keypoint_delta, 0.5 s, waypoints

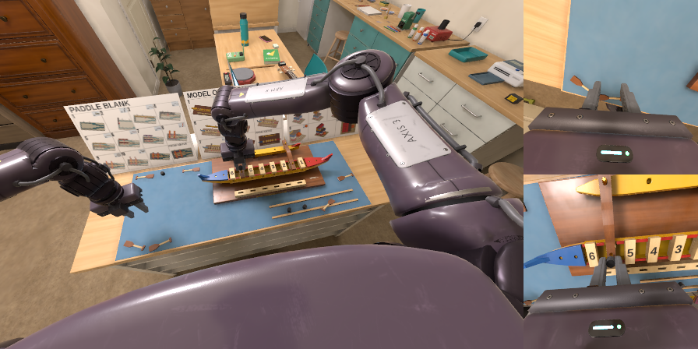R -81 555 395, 0 100 0, 98 0 19, 15. L -411 557 212, 0 100 0, 90 0 43, 34. Base. Camera 684, 0 84 54, 100 0 0

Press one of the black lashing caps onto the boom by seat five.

R501502500514501504485501498 L500500500501499500501499500 B500500500
